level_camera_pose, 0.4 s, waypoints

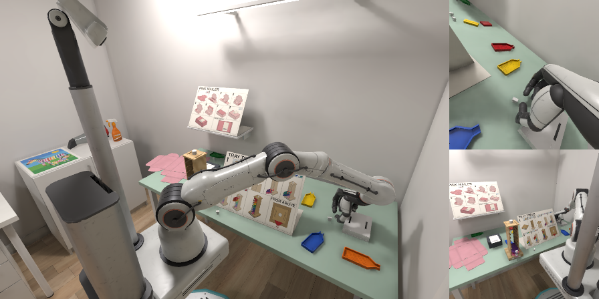R 486 729 773, -22 98 4, 22 1 97, 9, tips 24 45 154, 25 89 157, 9 61 105, -14 57 94, -30 55 84. Base. Camera 1561, -2 42 91, 100 5 0
R621682443478598504522501597009t500500500i500500500m500500500r500500500l500500500 B500500500

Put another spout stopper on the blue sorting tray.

R619685444479598504523500597008t501502500i500498500r500500499l500500499
